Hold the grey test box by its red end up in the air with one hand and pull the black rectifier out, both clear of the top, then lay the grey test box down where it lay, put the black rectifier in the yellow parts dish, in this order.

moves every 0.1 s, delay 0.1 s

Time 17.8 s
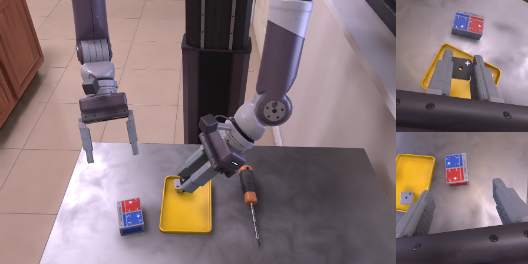C542 R458629377520569431404500472082e452523438 L496635364432570479470499595028e544532406

L504529495499488500500
R500498501 L502524498499493500500
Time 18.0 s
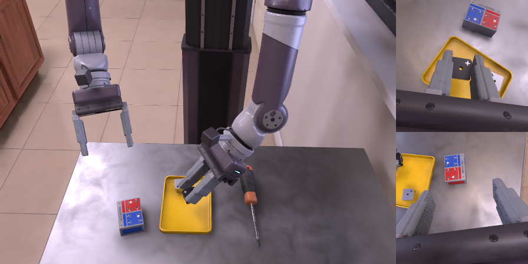C542 R456626379521569431405500470082e450520439 L497642362435571471459500591028e543538407

R501499501 L502520500
L501514500
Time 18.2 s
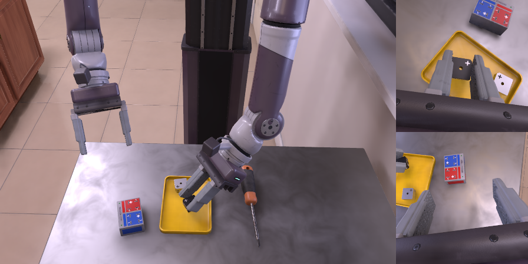C542 R456626379522569431405500470082e450520439 L497646361437571468454500589028e542543407

L501509501500499500500
hold
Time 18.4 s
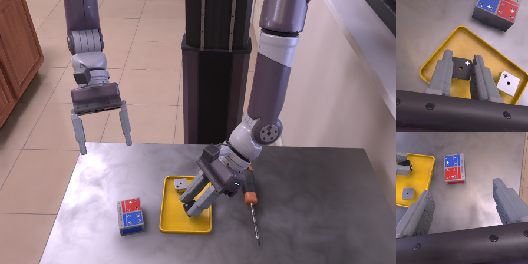C542 R456626379522569431405500470082e450520439 L497650361437571467453500588028e542547408

L501500501
hold
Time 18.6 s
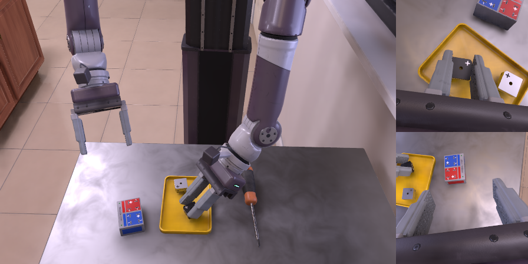C542 R456626379522569431405500470082e450520439 L497652361438571466453500588028e542548408

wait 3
L500500501
L500501501
hold
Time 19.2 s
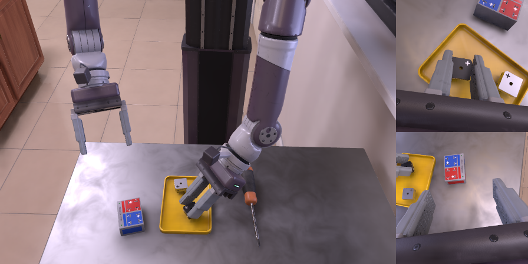C542 R456626379522569431405500470082e450520439 L497652361437570466453500588028e542548408

L501499501
hold
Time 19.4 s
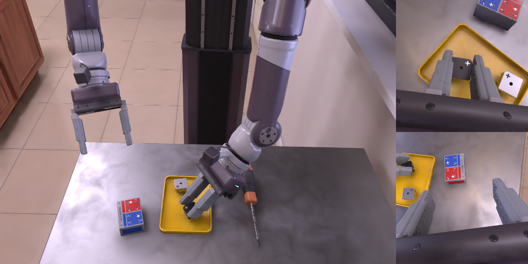C542 R456626379522569431405500470082e450520439 L497652361437570466453500588028e542548408

hold
hold
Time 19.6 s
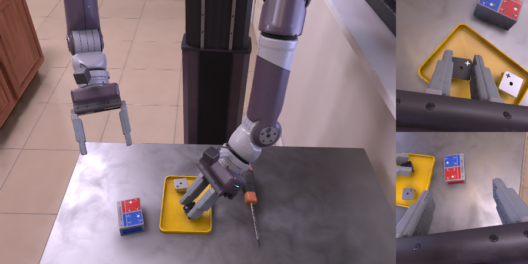C542 R456626379522569431405500470082e450520439 L497652361438571466453500588028e542548408

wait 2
L500499501500500500526
hold
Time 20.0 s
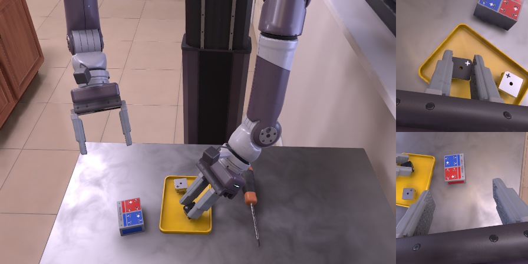C542 R456626379522569431405500470082e450520439 L497652361438571466453500588028e542548408

hold
hold
